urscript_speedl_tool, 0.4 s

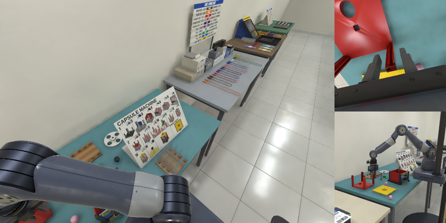R -547 719 115, 0 100 1, 63 -1 77, 42. Base. Camera 1560, 0 70 72, 100 0 0

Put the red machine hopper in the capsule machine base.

speedl(in_tool([0.001, 0.000, 0.000, 0.01, -0.01, 0.00]), a=5)
rq_move(242)
set_base([0.000, 0.000, 0.000])
